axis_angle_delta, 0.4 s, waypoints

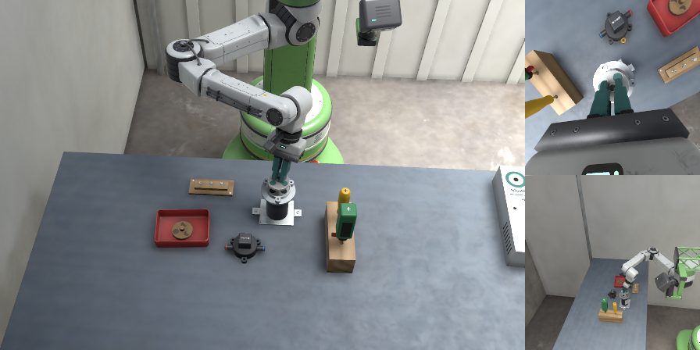R 768 -30 1034, 30 -13 -95, -39 -92 0, 12. Base. Camera 1807 -57 2344, -62 -1 -78, -4 100 2

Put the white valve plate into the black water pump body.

position: -0.1 0.0 -2.2; rotation: 0.04 0.13 -0.99 0.5; gripper: 0.0
base: 0.0 0.0 0.0
